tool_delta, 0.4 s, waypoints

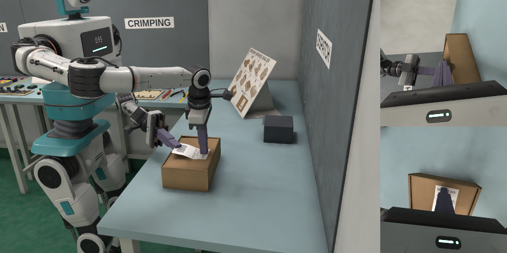R 22 473 943, 5 99 17, -23 17 -96, 0. L -68 468 965, 57 13 -81, -16 99 4, 0. Base. Camera 564, -2 38 92, 100 5 0

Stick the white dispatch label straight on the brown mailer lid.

R500501506500500500500 L501500500500500500513 B500500500
